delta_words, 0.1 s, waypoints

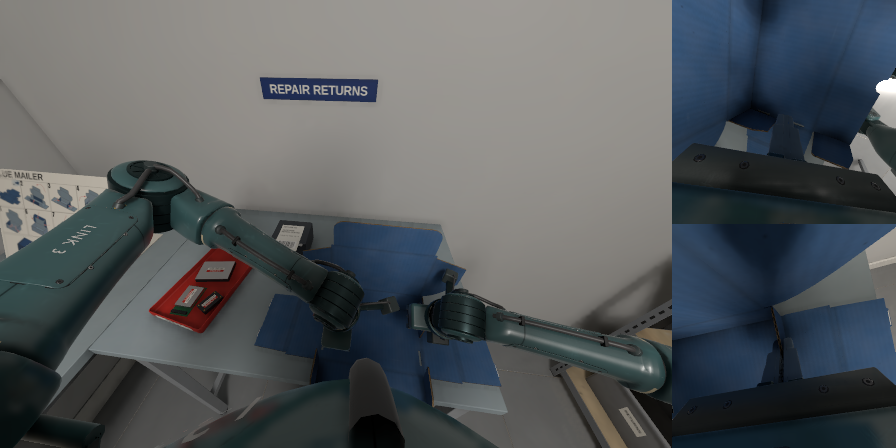R 210 530 264, 5 91 42, 99 0 -14, 2. L 13 477 234, 6 95 31, -15 31 -94, 0. Base. Head 7 40. Camera 579, 0 64 76, 100 0 0

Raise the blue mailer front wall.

R right 1 down 8 away 1 tipaway 0 open 1 L right 55 down 30 near 107 tipnear 13 tipleft 2 open 1 B500500500 E498497
